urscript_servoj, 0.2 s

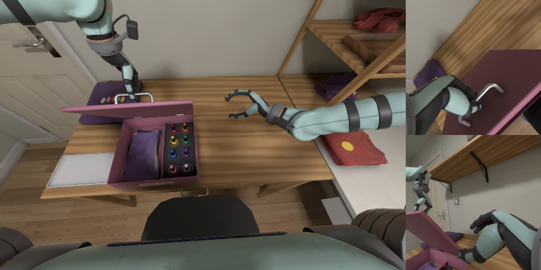R joints 99 82 -122 134 98 42 18, 422 -110 269, 8 89 -44, 91 11 39, 45, tips 13 11 104, 18 68 105, 3 69 105. L joints 117 67 -98 103 148 -99 87, 426 175 319, -64 -2 -77, -77 -3 64, 0, tips 13 -35 103, 18 -43 106, 3 -42 103. Torso joints 258. Base. Head -3 52. Camera 124 -4 590, 52 -3 -85, -5 -100 1
servoj([1.7315, 1.4369, -2.1374, 2.3329, 1.7162, 0.7321, 0.3070]) # right
rq_move(113) # right
set_thumb([0.013, 0.011, 0.104]) # right
set_index([0.018, 0.068, 0.105]) # right
set_middle([0.003, 0.069, 0.105]) # right
servoj([2.0472, 1.1642, -1.7118, 1.7968, 2.5776, -1.7342, 1.5200]) # left
rq_move(255) # left
set_thumb([0.013, -0.035, 0.103]) # left
set_index([0.018, -0.043, 0.106]) # left
set_middle([0.003, -0.042, 0.103]) # left
set_torso([0.258])
set_base([0.000, 0.000, 0.0000])
set_head([-0.0539, 0.9079])

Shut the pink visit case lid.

servoj([1.7502, 1.5006, -2.1522, 2.3159, 1.6487, 0.6200, 0.4551]) # right
rq_move(57) # right
set_thumb([0.013, 0.000, 0.104]) # right
set_index([0.018, 0.078, 0.105]) # right
set_middle([0.003, 0.079, 0.105]) # right
servoj([2.0483, 1.1631, -1.7112, 1.7955, 2.5790, -1.7356, 1.5190]) # left
set_thumb([0.016, -0.055, 0.094]) # left
set_index([0.016, -0.026, 0.098]) # left
set_middle([0.004, -0.038, 0.102]) # left
set_base([0.000, 0.000, -0.0001])
set_head([-0.0559, 0.9075])
